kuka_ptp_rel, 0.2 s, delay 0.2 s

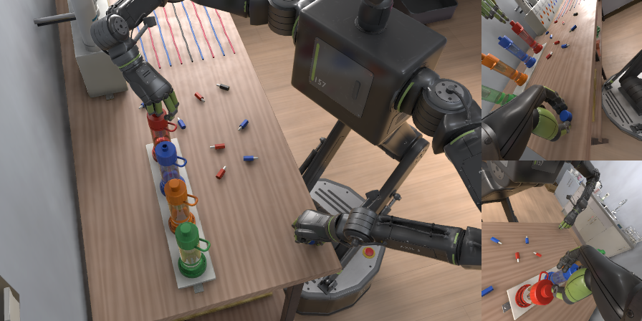R joints 86 69 -76 98 125 -88 -68, 401 -287 221, 0 0 -100, -17 99 0, 33, tips 15 23 124, 23 71 125, 7 71 125, -10 40 66, -21 39 60. L joints 89 63 -124 130 73 -28 -13, 297 146 20, 0 0 -100, -18 98 0, 21, tips 15 -29 124, 23 -66 125, 6 -64 125, -10 -40 66, -21 -39 59. Torso joints 406. Base. Camera 810 429 1120, -40 -42 -81, -73 68 0

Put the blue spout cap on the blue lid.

R: GRIP(32.4)
L: GRIP(16.7)
L: SET_thumb({thumb_x 0.0, thumb_y -3.5, thumb_z -0.8})
L: SET_index({index_x 0.5, index_y -1.0, index_z 0.1})
L: SET_middle({middle_x 0.0, middle_y -1.2, middle_z -0.7})
